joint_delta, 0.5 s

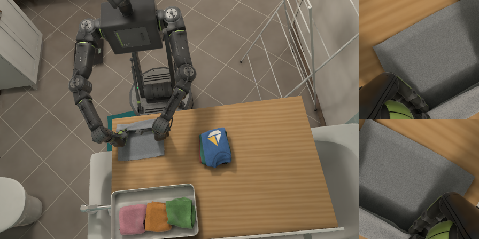R joints 84 13 -78 40 93 -98 35, 552 -99 891, -75 21 -63, 65 2 -76, 1, tips 16 35 125, 22 50 126, 4 52 125, -12 49 122, -28 51 110. L joints 79 9 -64 44 80 -102 43, 544 61 892, -74 -25 -63, -65 -2 76, 0, tips 17 -39 125, 22 -54 127, 4 -51 126, -13 -50 122, -28 -51 110. Torso joints 359. Base. Camera 1077 297 2248, -38 -7 -92, 8 99 -11

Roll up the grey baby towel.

R503514503532488522511527t499491499i499518500m500516500r499518500l500519500 L502509500527487517509528t497513499i499486498m501483500r501482501l500482500 B500500500
